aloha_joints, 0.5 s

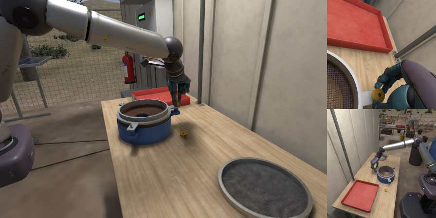R joints 39 45 33 68 9 51 -63, 664 -121 902, -1 -2 -100, 77 64 -2, 18, tips 14 30 124, 24 63 125, 6 62 125, -11 42 56, -22 41 51. Torso joints 556. Base. Camera 243 -674 1162, 50 77 -39, 83 -56 -4
[0.680, 0.793, 0.571, 1.192, 0.159, 0.885, -1.106, 0.19, 0.014, 0.030, 0.124, 0.024, 0.063, 0.125, 0.006, 0.062, 0.125, -0.011, 0.042, 0.056, -0.022, 0.041, 0.051, 0.556, 0.000, 0.000, 0.000]

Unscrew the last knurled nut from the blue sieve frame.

[0.493, 1.198, 0.698, 0.425, -0.023, 1.798, -1.818, 0.03, 0.017, 0.050, 0.118, 0.022, 0.054, 0.122, 0.006, 0.052, 0.121, -0.011, 0.043, 0.056, -0.021, 0.041, 0.051, 0.556, 0.000, 0.000, 0.000]
